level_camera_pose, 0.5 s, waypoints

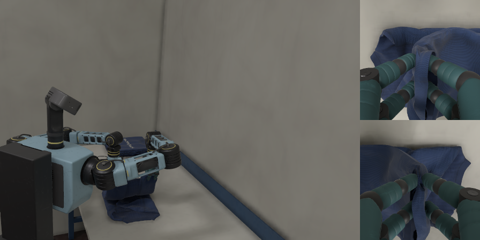R -88 768 1549, 0 100 0, 37 0 -93, 1, tips 18 -8 131, 19 9 132, -19 9 132, -19 -8 132. L -280 769 1485, 0 100 0, -37 0 93, 1, tips 18 7 132, 19 -10 131, -19 -8 132, -19 9 132. Base. Camera 1750, 2 27 96, 100 -9 0
R478692637500600500537500407001t500500500i500500500m500500500r500500500 L430692621500600500463500593001t500500500i500500500m500500500r500500500 B500500500

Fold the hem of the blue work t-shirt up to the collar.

R480699633500600499537499407000t500522487i500467478m500466478r500532479 L432699617500600500463500593000t500477487i500532480m500534477r500468478
